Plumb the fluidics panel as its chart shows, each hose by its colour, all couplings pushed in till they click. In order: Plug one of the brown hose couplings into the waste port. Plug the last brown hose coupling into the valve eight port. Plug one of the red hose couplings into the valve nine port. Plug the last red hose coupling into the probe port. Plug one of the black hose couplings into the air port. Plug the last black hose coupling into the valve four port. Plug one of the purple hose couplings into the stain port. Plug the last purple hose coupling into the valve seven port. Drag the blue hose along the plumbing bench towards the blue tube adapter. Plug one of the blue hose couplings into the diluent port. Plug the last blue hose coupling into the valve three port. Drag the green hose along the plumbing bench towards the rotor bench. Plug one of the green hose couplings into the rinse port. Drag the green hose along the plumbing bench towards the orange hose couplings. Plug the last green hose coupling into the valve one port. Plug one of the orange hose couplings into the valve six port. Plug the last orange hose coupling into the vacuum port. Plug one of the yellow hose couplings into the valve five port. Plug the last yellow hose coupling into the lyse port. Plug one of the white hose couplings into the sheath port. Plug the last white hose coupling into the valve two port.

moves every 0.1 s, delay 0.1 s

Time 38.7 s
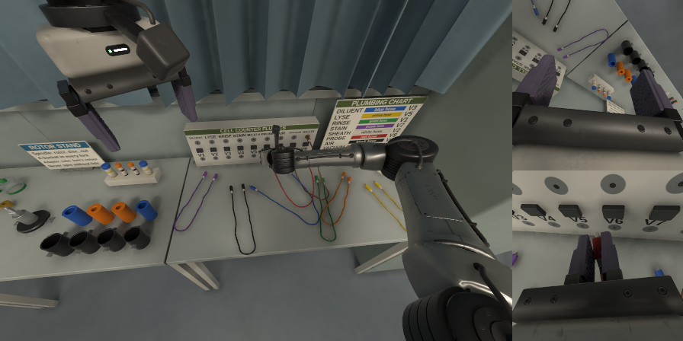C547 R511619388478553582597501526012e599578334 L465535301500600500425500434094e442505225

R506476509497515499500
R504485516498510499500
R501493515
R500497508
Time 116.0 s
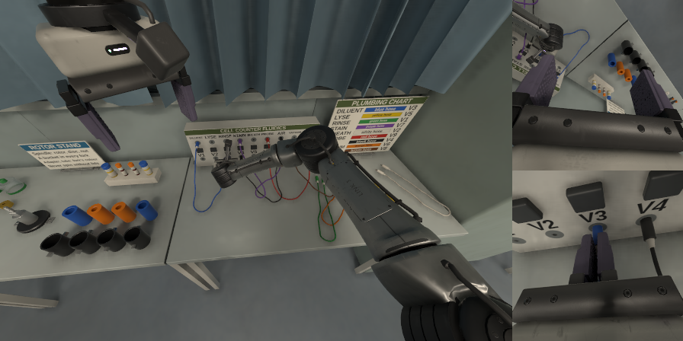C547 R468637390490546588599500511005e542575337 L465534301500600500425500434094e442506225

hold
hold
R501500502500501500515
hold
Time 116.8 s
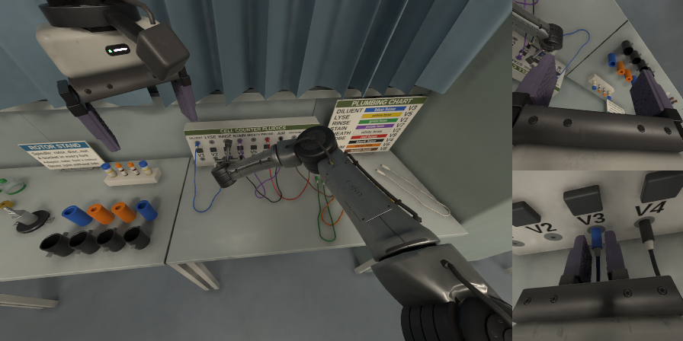C547 R468637391491546589600500510020e542575337 L465535301500600500425500434094e442506225

R500494495
R501483488
R503474480501498501500
R507471475502495501500
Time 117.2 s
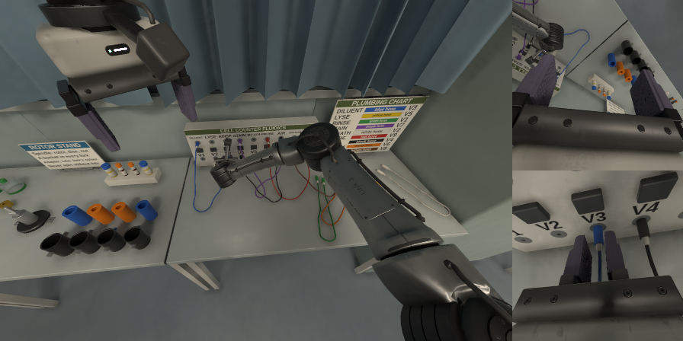C547 R468631386490545589599501511020e545571338 L465535301500600500425500434094e442506225

R513473475503491501500
R517479477504486502500
R520484479505483503500
R521487478505482503500e549499502
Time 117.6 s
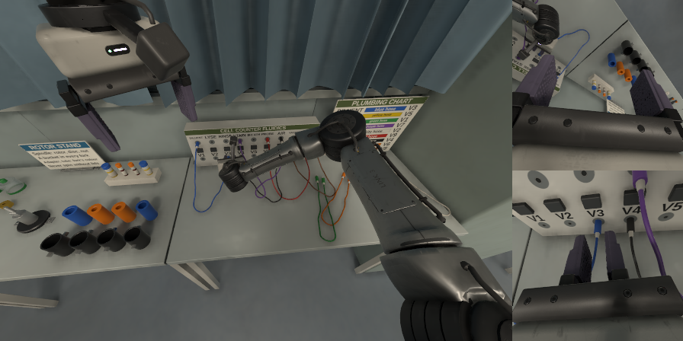C547 R475621376472539588596502530020e560564340 L465535301500600500425500434094e442506225

R521487478505482503500e550505499
R520486478506482504500
R520487478506482503500
R520485478506482503500
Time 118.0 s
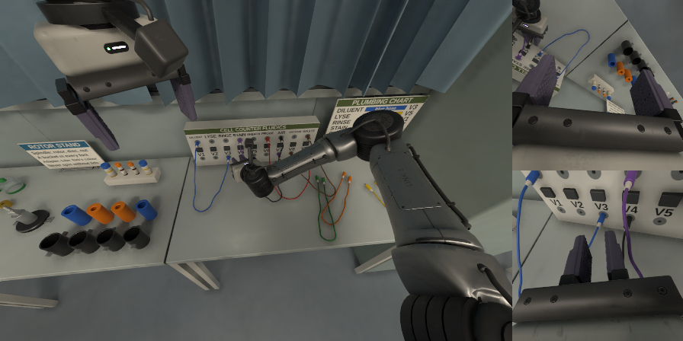C547 R484614366448531580584503554020e581565339 L465534301500600500425500434094e442505225

R521487478505482503500
R521487477505482503500e551511485
R524489476505482503500
R528492475504482502500
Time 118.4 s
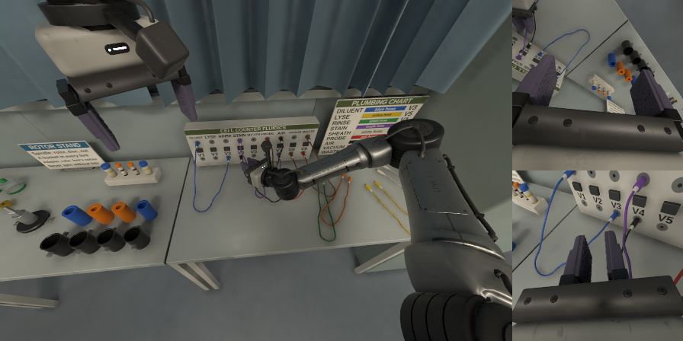C547 R493610356428522565567502574020e603569332 L465535301500600500425500434094e442506225

R534498473503482500500
R539503472502482498500
R543510471500482497500
R545514472499483495500
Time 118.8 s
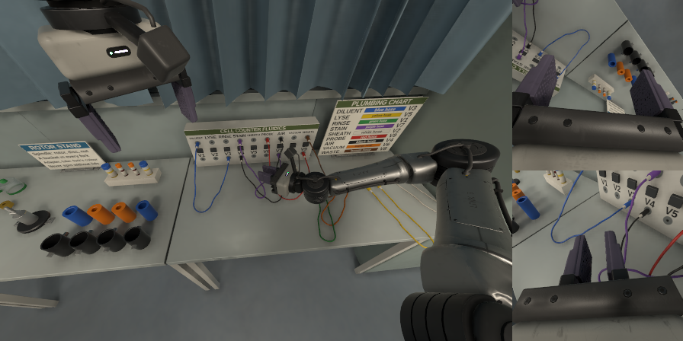C547 R509610345413522545546498589020e627574317 L465535301500600500425500434094e442506225

R547516472499485494500
R547516473498485494500
R547517473498485494500
R547517474499485495500
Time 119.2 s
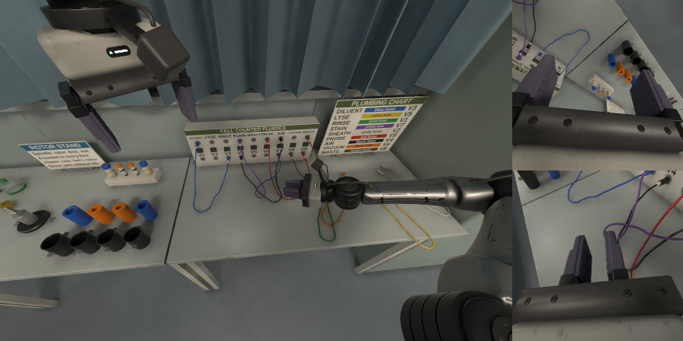C547 R530617333408531524524497597020e645575296 L465535301500600500425500434094e442506225

R546517474499485495500
R547517474498485494500
R548518474498486494500
R548518474499485494500
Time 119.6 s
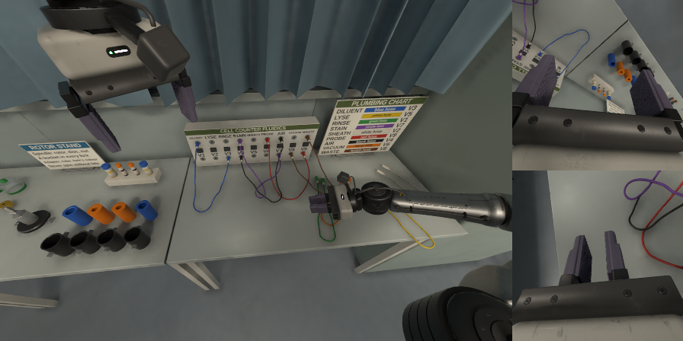C547 R550624321408538504503497600020e654571279 L465535301500600500425500434094e442506225

R548517474499485495500
R547517474498485495500
R542515477498487495500
R533512483499490496500
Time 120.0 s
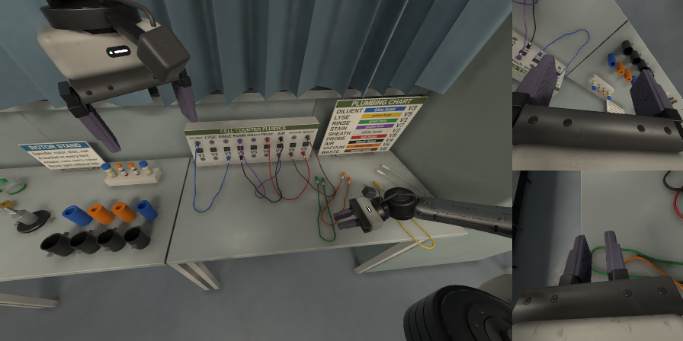C547 R570631310412545484482499598020e657566267 L465535301500600500425500434094e442506225

R520508490499494497500
R508504496
R501501500500499500500
hold
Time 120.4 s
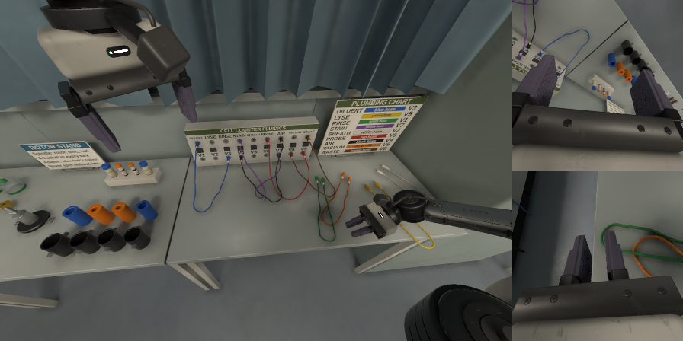C547 R575633307414547479476500597020e657565265 L465535301500600500425500434094e442506225

hold
R493507499500501499497
R485514497500502499500
R478519495500503500500
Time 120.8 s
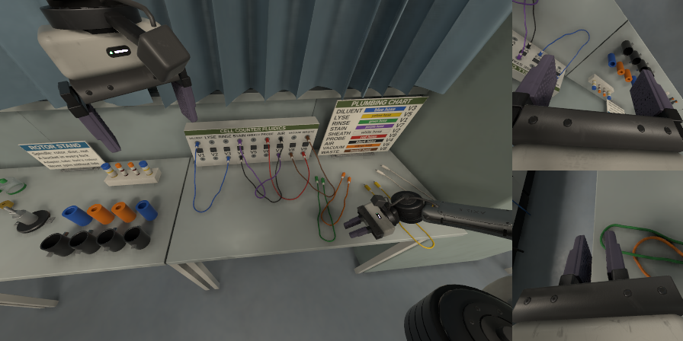C547 R572636307414547480477500597020e657566268 L465535301500600500425500434094e442506225

R476521495500503500500
R481520496
R488517498501502499500
R493514499
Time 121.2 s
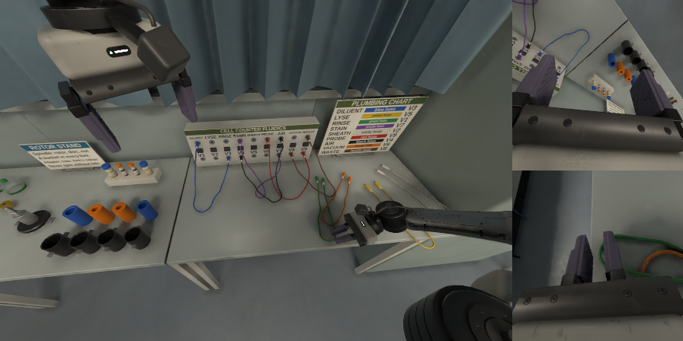C547 R564644305414547483480500598017e655571275 L465535301500600500425500434094e442506225

R494512498
R497508499
hold
R500502500500500500500
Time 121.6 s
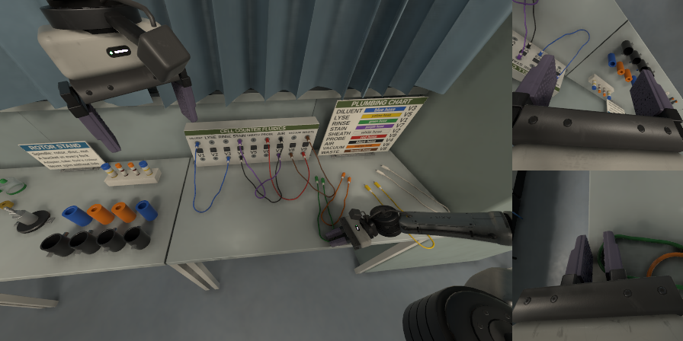C547 R562647304413547483481500598017e654573277 L465535301500600500425500434094e442506225

hold
R500502500500500500483
hold
hold
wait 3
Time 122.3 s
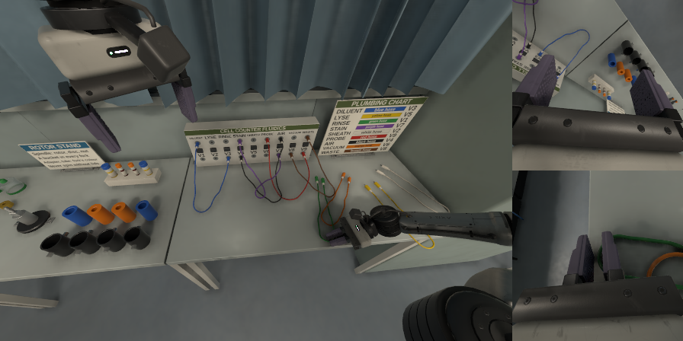C547 R563647305413547483481500598005e654573277 L465535301500600500425500434094e442506225

R499502500
hold
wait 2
R500501498
R502496490
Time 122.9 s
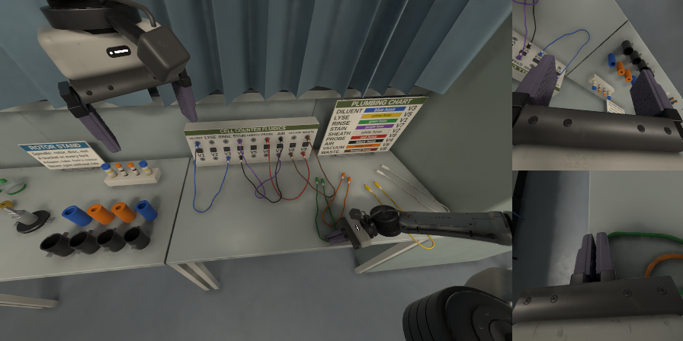C547 R563647305413547483481500598003e654573277 L465535301500600500425500434094e442506225

R504491479500499500500
R509487471499496501500
R514486468499492503500
R516486467498488505500
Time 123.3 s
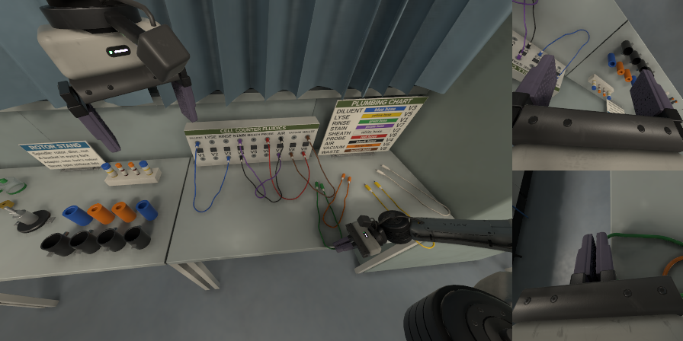C547 R566642294414545478475500597003e657568268 L465535301500600500425500434094e442506225

R517486466498486506500
R519482467498486505500
R520477468498486505500
R521472471498487504500e500482473
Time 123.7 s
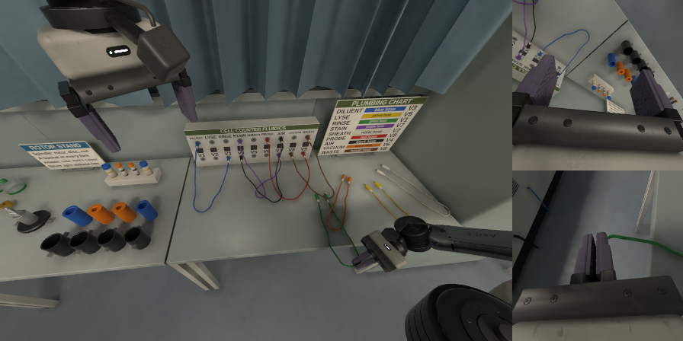C547 R574634280417538460456500590003e658562258 L465535301500600500425500434094e442506225

R521468474498488504500
R517465477497488503500
R509466482497489503500
R486480496498492502500
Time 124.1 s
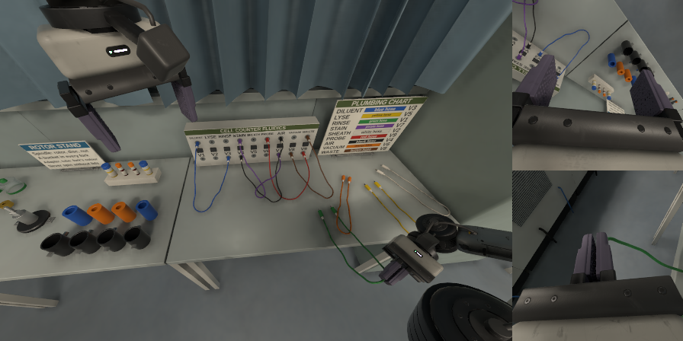C547 R582620270423533445442500581003e657552248 L465535301500600500425500434094e442506225

R464497509500495501500
R451508518500497501500
R450513521500498500500
R450515521501499499500
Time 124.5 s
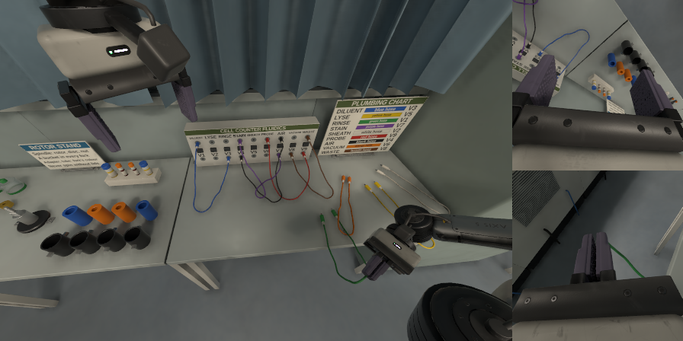C547 R564622275427532440436500577003e656561269 L465535301500600500425500434094e442506225

R450515521
R450514521501501499500
R449515520501501499500
R448514517502501499500
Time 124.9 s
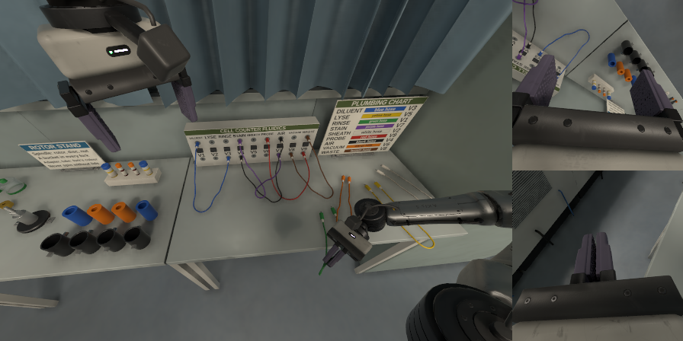C547 R543628283428534440436500577003e645571296 L465535301500600500425500434094e442506225

R447513514502501498500
R446512511502502498500
R445511508502503498500
R444511506502503498500
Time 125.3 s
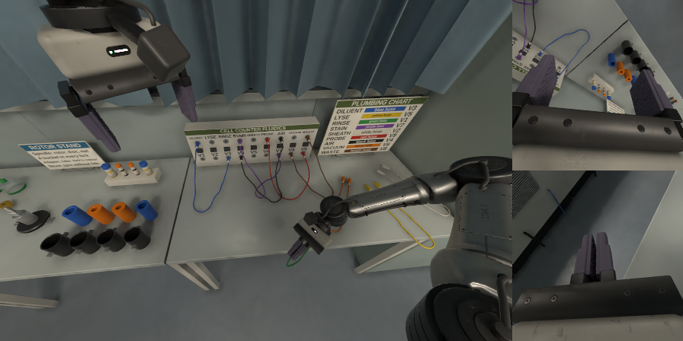C547 R520633287428537441437500578003e627579317 L465535301500600500425500434094e442506225

R444510505502504498500e445513538
R444510504502504497500e443508535
R445510504502504497500e439503531
R445510504502503498500e438500527
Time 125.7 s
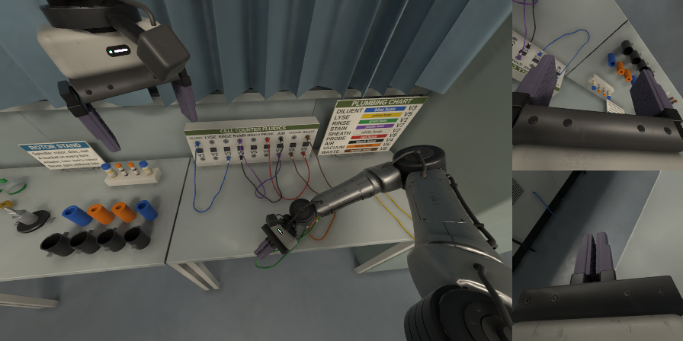C547 R497637288427541445440501580003e602583332 L465535301500600500425500434094e442506225

R445510504502503498500
R445509504502503497500
R445509504502504497500
R445510504502504498500
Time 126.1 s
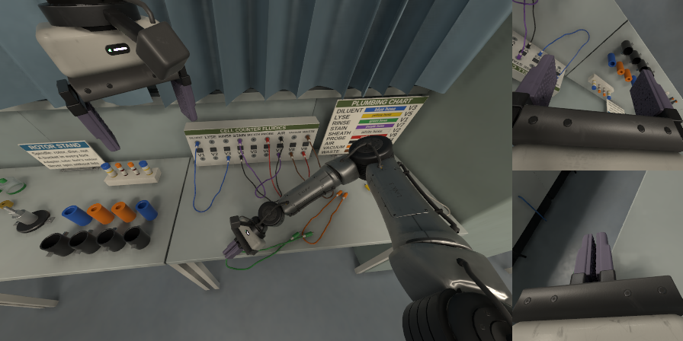C547 R473641290427545449443501582003e575582339 L465534301500600500425500434094e442505225

R445510503502503498500
R446509503502503498500
R449508503502503498500
R458507503502503498500
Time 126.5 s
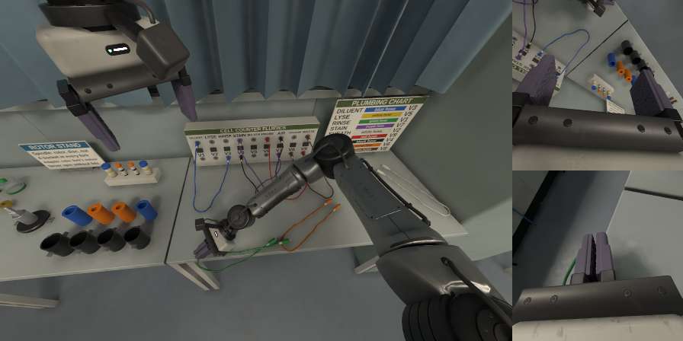C547 R450645290426549453447500585003e551582338 L465534301500600500425500434094e442505225

R470505502
R485503502
R496501501
hold
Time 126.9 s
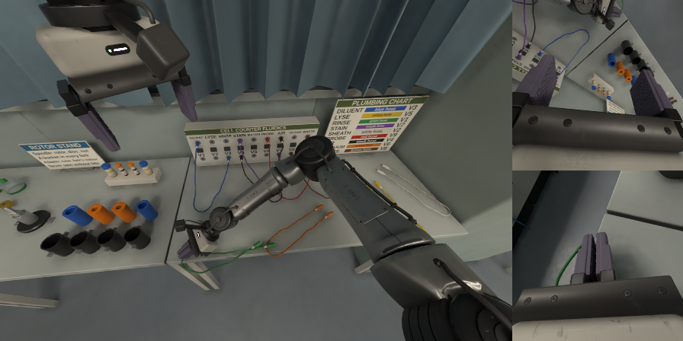C547 R442646291426550455448500585003e543582337 L465534301500600500425500434094e442505225

hold
hold
hold
hold
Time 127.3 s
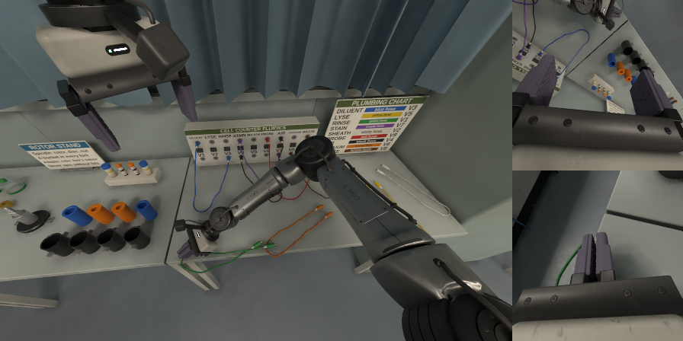C547 R442646291426550455448500585003e543582337 L465535301500600500425500434094e442506225

R510486504499503500500
R521471507499506500500
R527464510498506501500
R527463510497505502500
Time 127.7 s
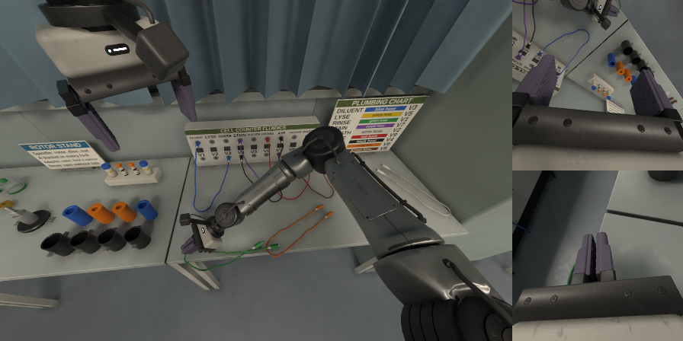C547 R449636294423549459454501589003e551573339 L465535301500600500425500434094e442506225

R526463508497506502500
R526463508498507502500
R526463509498507502500
R526463510497508503500
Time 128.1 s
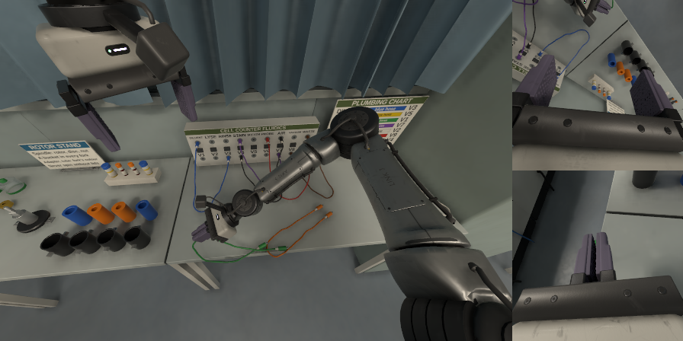C547 R461620298417545466463503593003e566560339 L465535301500600500425500434094e442506225

R525462510498509503500
R525462510498510504500
R524462512498510505500
R524462513498511505500
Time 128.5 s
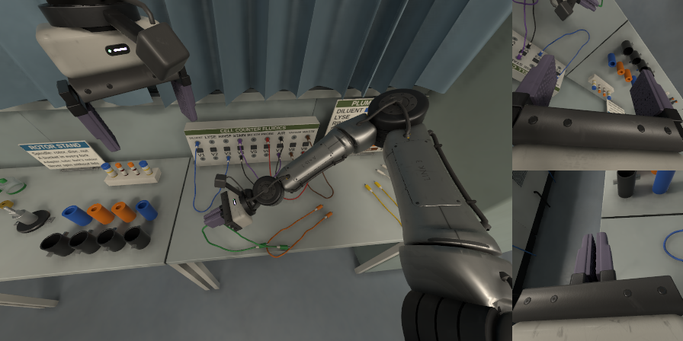C547 R471604302411539477476504597003e583550336 L465535301500600500425500434094e442506225

R522461514499511506500
R521461516499512507500
R520461518499512508500
R520460519499512508500e537497483
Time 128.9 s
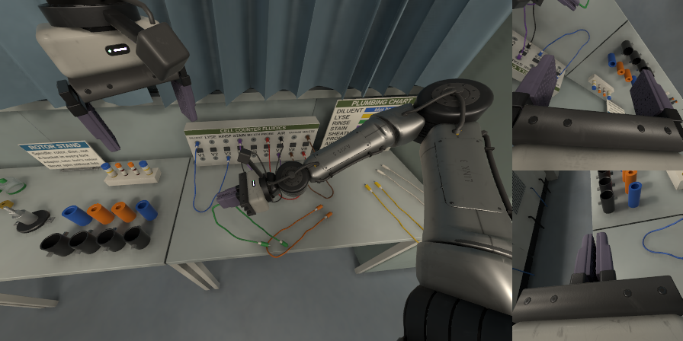C547 R481587309405529492493505600003e599544329 L465535301500600500425500434094e442506225

R519460519499512508500e536504484
R518460520499512509500e533509485
R517460524500513509500e529513487
R513460529500514507500e522510490
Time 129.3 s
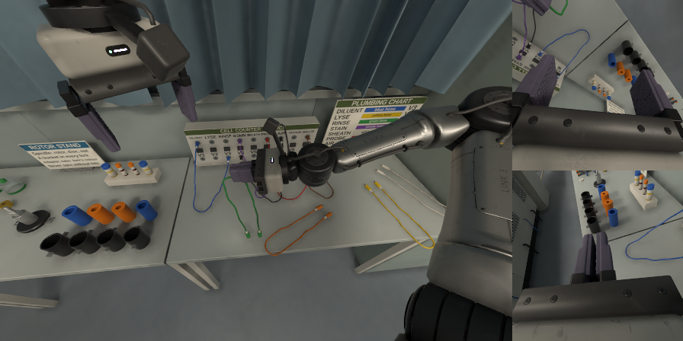C547 R489570318402517510511506599003e614547323 L465535301500600500425500434094e442506225

R502468536500514501500e504495496
R491478541501513494500e487477500
R482488542502513489500e474468504
R479496538502512488500e468470506
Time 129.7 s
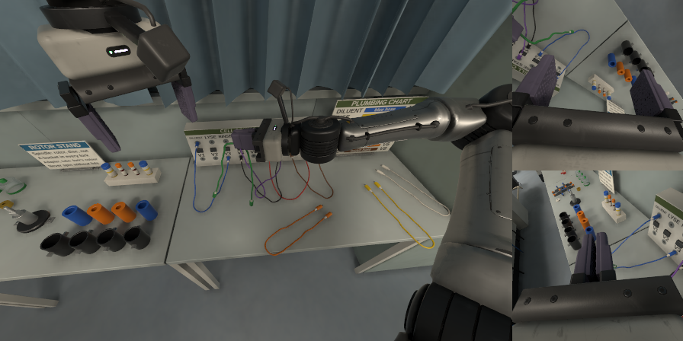C547 R486560335407522529530503595003e610540322 L465535301500600500425500434094e442506225

R483500527501510492500e474484507
R489500517500508497500e484497507
R494500510500505500500e492504506
R496499506e496506505
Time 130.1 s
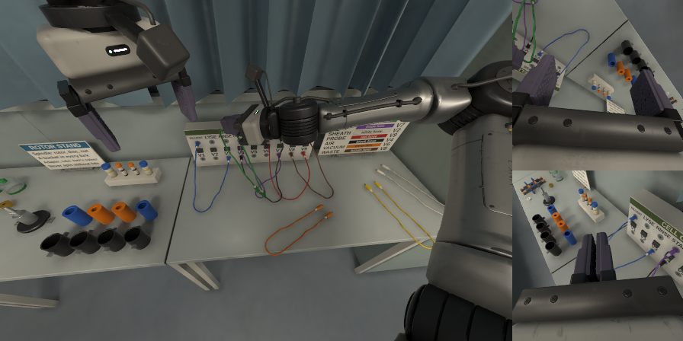C547 R480559343413528539541500591003e602536325 L465535301500600500425500434094e442505225

R498500503e499504503
hold
hold
hold
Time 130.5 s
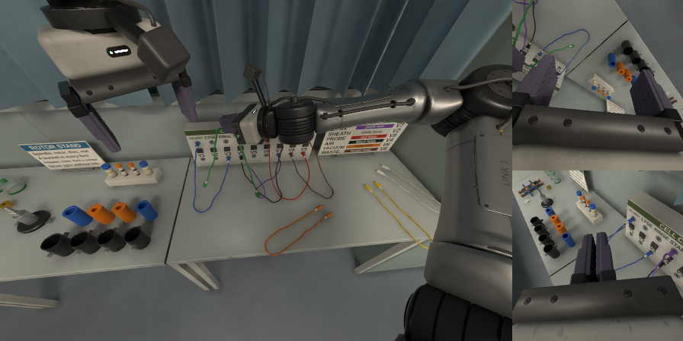C547 R480560344413528540541500591003e602537326 L465535301500600500425500434094e442506225

hold
hold
hold
hold
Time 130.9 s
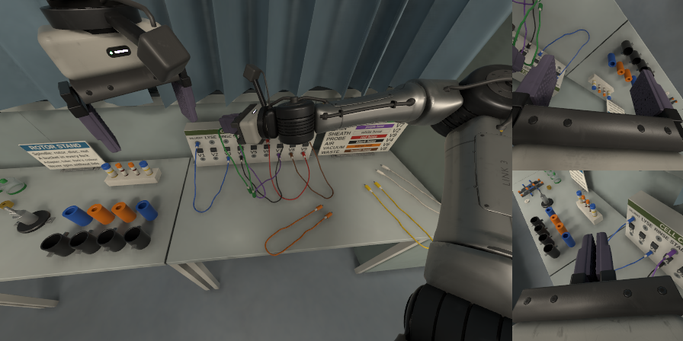C547 R480560344413528540541500591003e602537326 L465535301500600500425500434094e442506225

hold
hold
hold
hold
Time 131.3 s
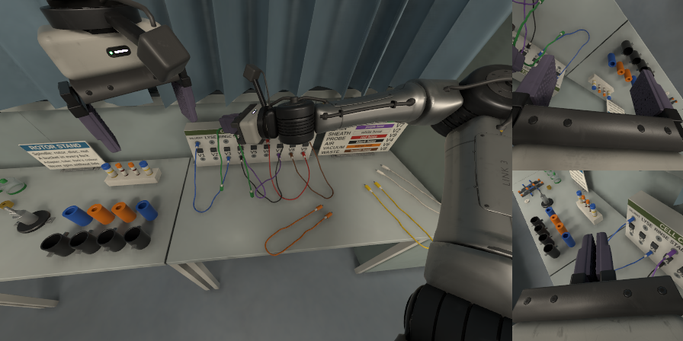C547 R480560344413528540541500591003e602537326 L465535301500600500425500434094e442506225

hold
hold
hold
hold
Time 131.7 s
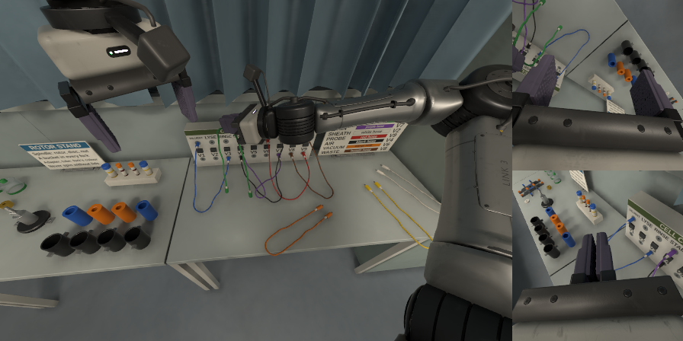C547 R480560344413528540541500591003e602537326 L465535301500600500425500434094e442506225

hold
hold
hold
hold
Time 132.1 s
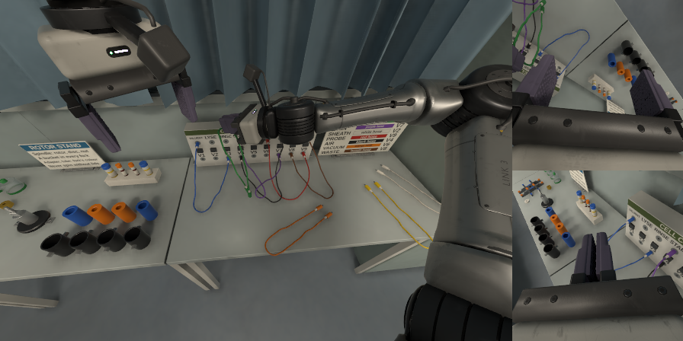C547 R480560344413528540541500591003e602537326 L465535301500600500425500434094e442506225

hold
hold
hold
hold
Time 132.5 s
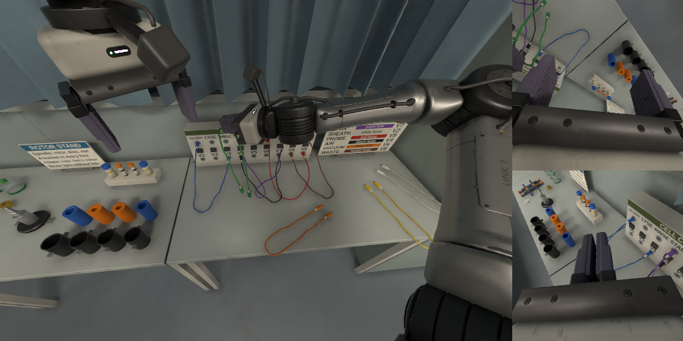C547 R480560344413528540541500591003e602537326 L465535301500600500425500434094e442506225

hold
hold
hold
hold
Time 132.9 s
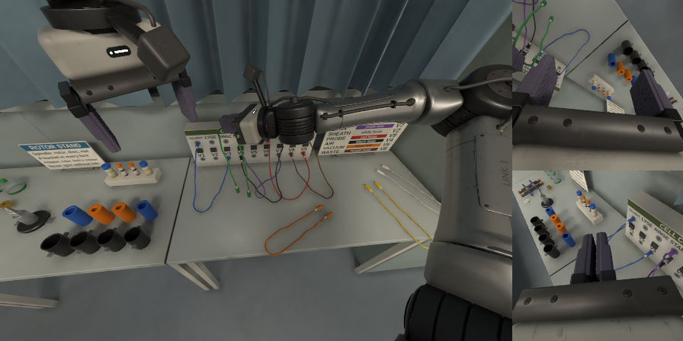C547 R480560344413528540541500591003e602537326 L465535301500600500425500434094e442506225

hold
hold
hold
hold
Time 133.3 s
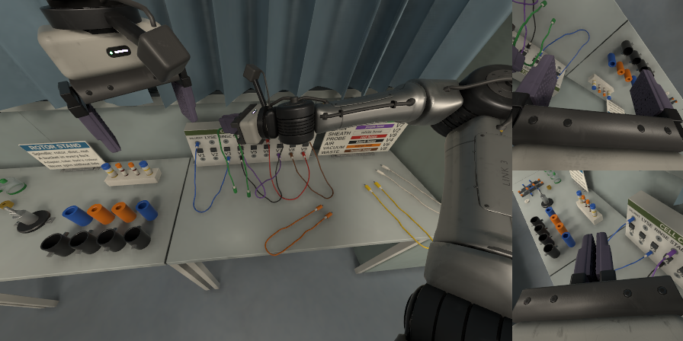C547 R480560344413528540541500591003e602537326 L465535301500600500425500434094e442506225

hold
hold
hold
hold
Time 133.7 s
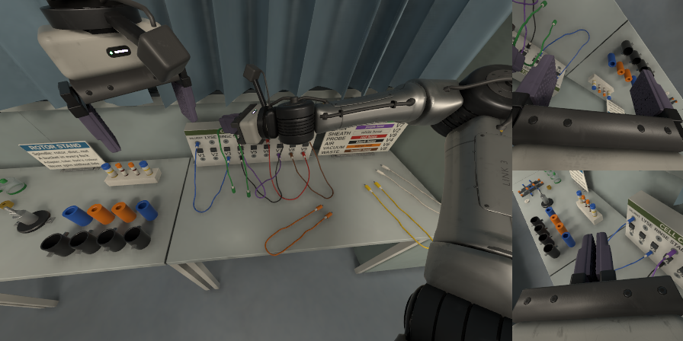C547 R480560344413528540541500591003e602537326 L465535301500600500425500434094e442506225

hold
hold
hold
hold
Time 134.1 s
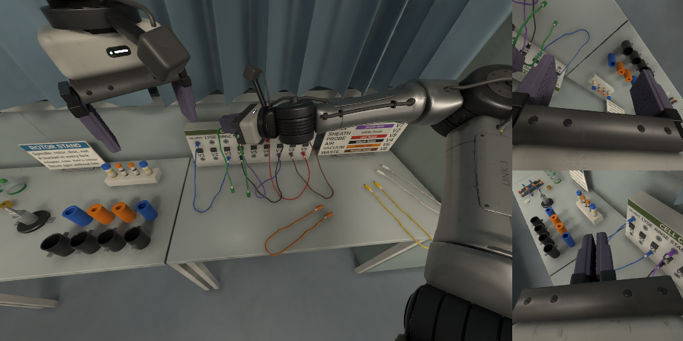C547 R480560344413528540541500591003e602537326 L465535301500600500425500434094e442506225

hold
hold
hold
hold
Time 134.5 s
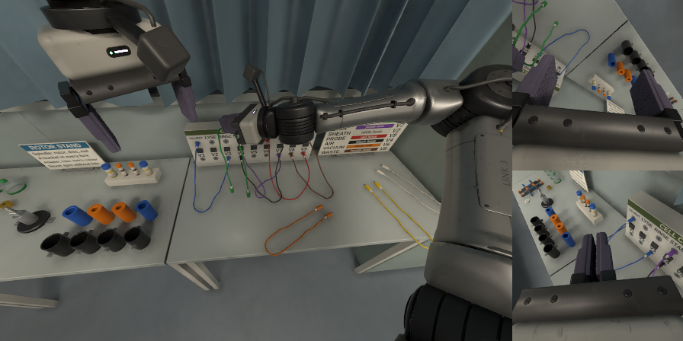C547 R480560344413528540541500591003e602537326 L465535301500600500425500434094e442506225

hold
hold
R495507495e494507505
R489514490500501500500e488512510
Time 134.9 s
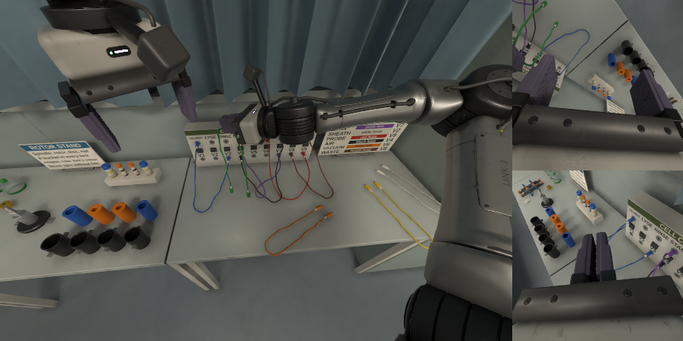C547 R479561343413528540541500591003e601538326 L465535301500600500425500434094e442506225

R485519486499502499500e481511512
R482519483499502498500e477504511
R479521478499502498500e469498510
R476523474498503498500
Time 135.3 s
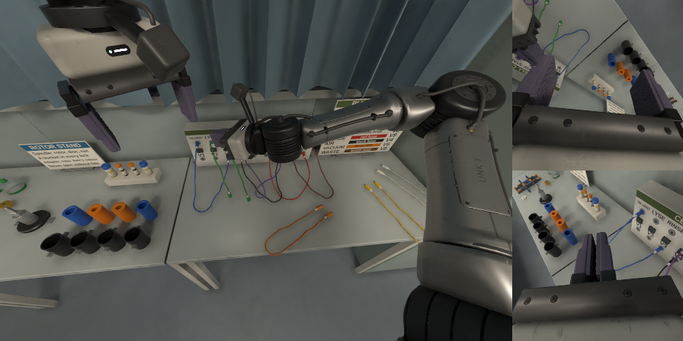C547 R472569336414531542544500590003e590540331 L465535301500600500425500434094e442506225

R475526473498503497500
R474528473498503497500
R475533472498504496500
R475537472498504496500
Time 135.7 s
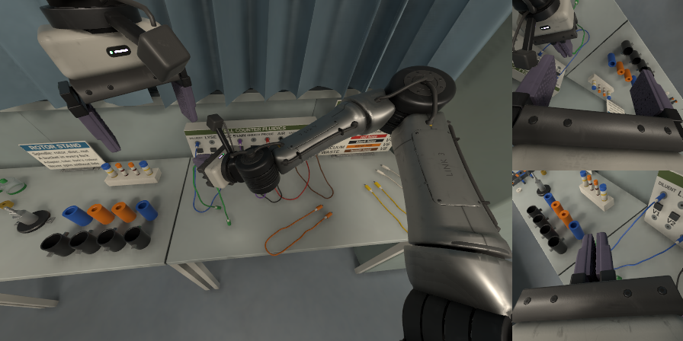C547 R461581324418536545549500587003e571541334 L465535301500600500425500434094e442506225

R475541473498504497500
R475542474498504497500
R477542475498504497500e445518497
R478543476498505497500
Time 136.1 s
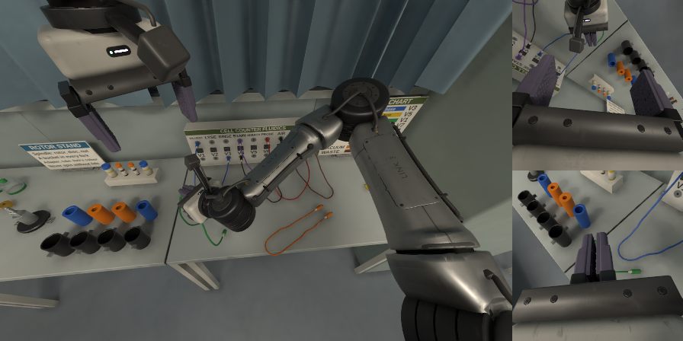C547 R451599313423541549554500584003e547548335 L465535301500600500425500434094e442506225

R479544477499505497500
R480545478499505497500
R482544480498504498500
R484542482498504498500
